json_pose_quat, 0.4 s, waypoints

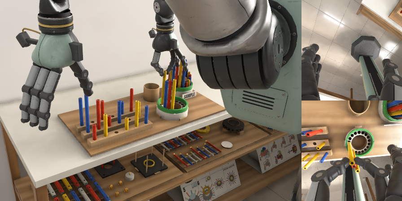R 450 -268 193, -3 -7 -100, -40 -91 8, 6, tips 0 -13 144, 23 79 144, 0 11 146, -23 80 145. L 389 291 323, 0 0 -100, 0 -100 0, 126, tips 0 76 145, 23 -74 147, 0 -74 147, -23 -74 147. Base. Camera -40 701 633, 43 -78 -46, -86 -51 5
{"right": {"position": [0.450, -0.268, 0.193], "rotation": [0.038, 0.978, -0.205, -0.008], "gripper": 0.006, "thumb": [0.000, -0.013, 0.144], "index": [0.023, 0.079, 0.144], "middle": [0.000, 0.011, 0.146], "ring": [-0.023, 0.080, 0.145]}, "left": {"position": [0.389, 0.291, 0.323], "rotation": [0.000, 1.000, 0.000, -0.001], "gripper": 0.126, "thumb": [0.000, 0.076, 0.145], "index": [0.023, -0.074, 0.147], "middle": [0.000, -0.074, 0.147], "ring": [-0.023, -0.074, 0.147]}, "base": [0.000, 0.000, 0.000]}

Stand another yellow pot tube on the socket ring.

{"right": {"position": [0.449, -0.268, 0.173], "rotation": [0.038, 0.978, -0.206, -0.009], "gripper": 0.000, "thumb": [0.000, -0.004, 0.140], "middle": [0.000, -0.002, 0.140]}, "base": [0.000, 0.000, 0.001]}
